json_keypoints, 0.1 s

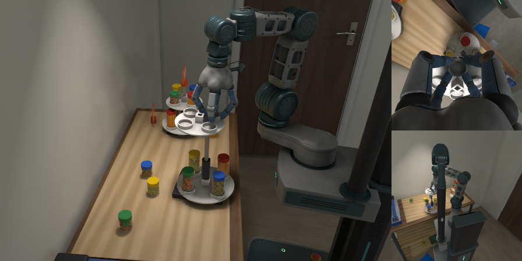R 399 112 283, 3 2 -100, -6 100 2, 41, tips 0 -28 156, 31 0 157, 0 32 157, -29 0 156. Base. Camera 200 1084 806, 22 -83 -51, -96 -26 2
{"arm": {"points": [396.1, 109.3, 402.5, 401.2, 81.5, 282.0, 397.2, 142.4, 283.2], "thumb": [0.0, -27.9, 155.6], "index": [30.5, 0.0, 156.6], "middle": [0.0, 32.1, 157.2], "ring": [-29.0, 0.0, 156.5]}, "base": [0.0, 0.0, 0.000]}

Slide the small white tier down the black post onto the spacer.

{"arm": {"points": [376.4, 124.0, 395.8, 378.3, 102.0, 275.6, 375.6, 148.0, 275.9], "thumb": [0.0, -11.6, 148.3], "index": [0.0, 0.0, 141.1], "middle": [0.0, -0.3, 139.8], "ring": [0.2, 0.0, 141.0]}, "base": [0.1, 0.0, 0.001]}
